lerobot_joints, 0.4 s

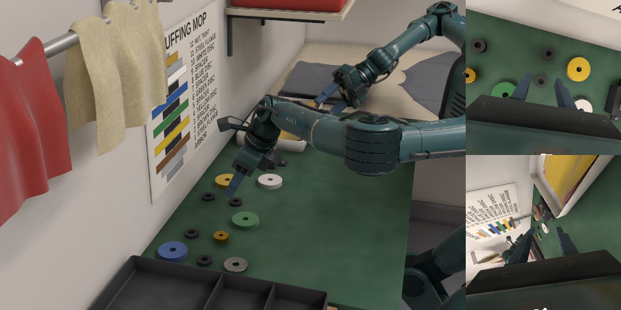R joints 104 69 -115 133 -135 21 -45, 448 -122 113, 59 66 -46, -31 -35 -89, 50. L joints 99 44 -105 94 75 -65 -125, 584 223 47, 43 0 -90, 0 -100 0, 46. Torso joints 276. Base. Camera 229 1330 700, 28 -85 -44, -95 -30 -1
{"right_j1.pos": 104.4, "right_j2.pos": 69.2, "right_j3.pos": -115.4, "right_j4.pos": 133.1, "right_j5.pos": -134.8, "right_j6.pos": 20.9, "right_j7.pos": -44.5, "right_grip.pos": 46, "left_j1.pos": 98.5, "left_j2.pos": 44.4, "left_j3.pos": -104.6, "left_j4.pos": 94.1, "left_j5.pos": 74.8, "left_j6.pos": -64.9, "left_j7.pos": -125.3, "left_grip.pos": 42, "t1.pos": 275.6, "forward.pos": 0.0, "left.pos": 0.0, "turn_left.pos": 0.0}

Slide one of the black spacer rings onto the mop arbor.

{"right_j1.pos": 104.4, "right_j2.pos": 69.2, "right_j3.pos": -115.4, "right_j4.pos": 133.1, "right_j5.pos": -134.8, "right_j6.pos": 20.9, "right_j7.pos": -44.6, "right_grip.pos": 46, "left_j1.pos": 96.8, "left_j2.pos": 44.5, "left_j3.pos": -105.2, "left_j4.pos": 94.3, "left_j5.pos": 73.1, "left_j6.pos": -63.4, "left_j7.pos": -124.4, "left_grip.pos": 42, "t1.pos": 275.6, "forward.pos": -0.1, "left.pos": -0.2, "turn_left.pos": 0.0}
